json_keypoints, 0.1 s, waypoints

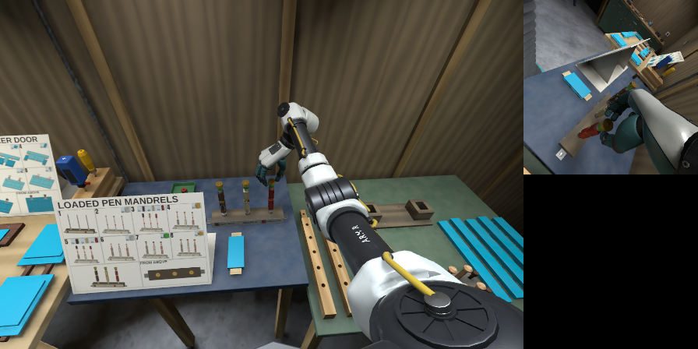R 540 -405 1006, 0 0 -100, 24 97 0, 28, tips 15 26 124, 24 69 125, 6 68 125, -10 41 66, -22 39 60. Base. Head -33 41. Camera 63 -52 1557, 63 -41 -66, -55 -84 0
{"arm": {"points": [539.4, -405.5, 1126.2, 534.0, -428.2, 1006.1, 545.7, -381.9, 1006.3], "thumb": [15.1, 25.6, 124.2], "index": [23.6, 68.8, 125.1], "middle": [5.8, 68.0, 125.3], "ring": [-9.9, 40.7, 65.6], "little": [-21.5, 38.8, 59.8]}, "base": [0.0, 0.0, 0.000], "head": [-0.582, 0.722]}

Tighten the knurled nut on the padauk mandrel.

{"arm": {"points": [538.8, -405.0, 1125.0, 533.2, -427.8, 1005.0, 545.0, -381.8, 1005.1], "thumb": [15.2, 25.0, 123.8], "index": [23.6, 68.6, 125.5], "middle": [5.8, 67.2, 125.1], "ring": [-9.9, 40.7, 65.0], "little": [-21.3, 38.7, 59.8]}, "head": [-0.587, 0.722]}
